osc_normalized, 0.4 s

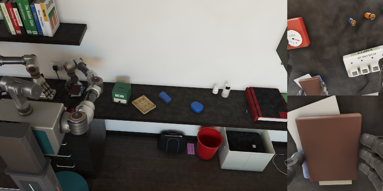R 658 -20 39, 0 1 -100, 4 100 1, 81, tips 0 -55 144, 23 44 147, 0 43 147, -23 43 147. L 454 135 183, 0 -1 -100, 36 93 -1, 126, tips 0 76 145, 23 -74 146, 0 -74 146, -23 -74 146. Base. Camera -785 -678 1476, 70 5 -71, 9 -100 2

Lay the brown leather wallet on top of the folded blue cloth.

[-0.002, 0.021, 0.000, 0.000, 0.000, 0.000, -0.50, 0.000, -0.054, -0.001, 0.000, 0.066, 0.000, 0.000, 0.066, 0.000, 0.000, 0.069, 0.000, 0.000, 0.000, 0.000, 0.000, 0.000, 0.000, -1.00, 0.000, 0.000, 0.000, 0.000, 0.000, 0.000, 0.000, 0.000, 0.000, 0.000, 0.000, 0.000, 0.000, 0.000, 0.000]
